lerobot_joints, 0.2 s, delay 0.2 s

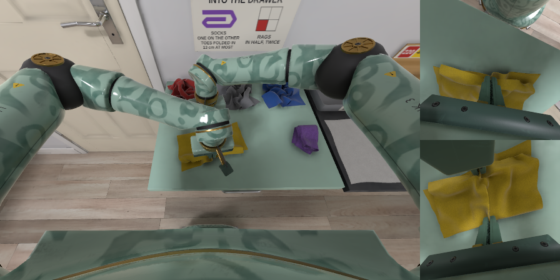R joints 96 3 -110 72 -106 87 32, 494 9 789, -15 -1 -99, -17 99 2, 3. L joints 92 10 -107 110 -140 93 -93, 389 -6 789, 13 0 -99, -17 99 -2, 3. Torso joints 254. Base. Head 0 60. Camera 169 0 1271, 50 0 -87, 0 -100 0
{"right_j1.pos": 96.4, "right_j2.pos": 3.5, "right_j3.pos": -109.5, "right_j4.pos": 72.3, "right_j5.pos": -106.0, "right_j6.pos": 86.9, "right_j7.pos": 31.8, "right_grip.pos": 3, "left_j1.pos": 92.1, "left_j2.pos": 10.4, "left_j3.pos": -107.1, "left_j4.pos": 110.2, "left_j5.pos": -140.5, "left_j6.pos": 92.7, "left_j7.pos": -93.2, "left_grip.pos": 2, "t1.pos": 253.8, "forward.pos": 0.0, "left.pos": 0.0, "turn_left.pos": 0.0, "pan.pos": -0.1, "tilt.pos": 60.3}

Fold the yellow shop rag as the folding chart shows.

{"right_j1.pos": 99.9, "right_j2.pos": 4.0, "right_j3.pos": -108.3, "right_j4.pos": 74.4, "right_j5.pos": -104.7, "right_j6.pos": 89.6, "right_j7.pos": 31.4, "right_grip.pos": 2, "left_j1.pos": 95.1, "left_j2.pos": 11.2, "left_j3.pos": -104.3, "left_j4.pos": 113.4, "left_j5.pos": -139.3, "left_j6.pos": 96.3, "left_j7.pos": -93.8, "left_grip.pos": 1, "t1.pos": 254.1, "forward.pos": 0.0, "left.pos": 0.2, "turn_left.pos": 0.0, "pan.pos": -0.1, "tilt.pos": 60.3}
